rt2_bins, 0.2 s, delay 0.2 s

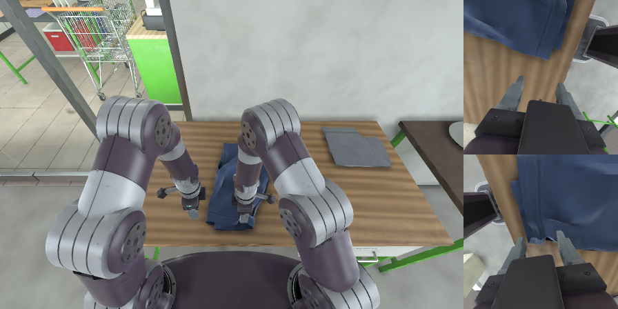R 342 -45 288, -1 -1 -100, 100 0 -1, 64. L 341 132 334, 1 0 -100, -100 -1 -1, 66. Base. Head 0 52. Camera 18 1 1048, 62 0 -79, 0 -100 0

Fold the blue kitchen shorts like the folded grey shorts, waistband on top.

0 128 129 114 128 128 128 83 128 133 128 128 128 128 76 128 128 128 128 128
